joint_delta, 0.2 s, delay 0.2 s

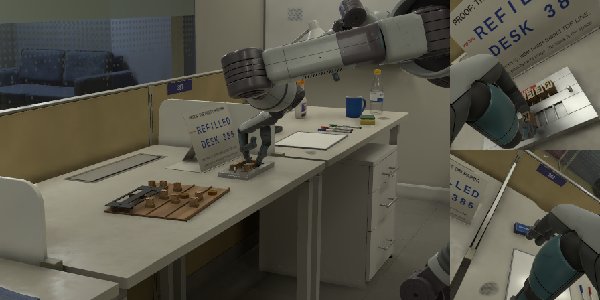R joints 77 55 -34 129 52 -97 51, 647 -248 288, 0 0 -100, 100 0 0, 119, tips 21 -14 152, 30 130 154, 6 130 155. L joints 104 41 -100 116 35 -86 98, 685 109 43, -1 6 -100, -96 -28 0, 4, tips 22 -40 153, 24 -73 155, 9 -56 79. Torso joints 419. Base. Camera -602 2032 555, 58 -79 -20, -81 -59 0

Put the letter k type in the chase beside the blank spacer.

R501500500500500499500500i500500500 L492514504510484519512496t502486496i502513495m500501501 B500500500
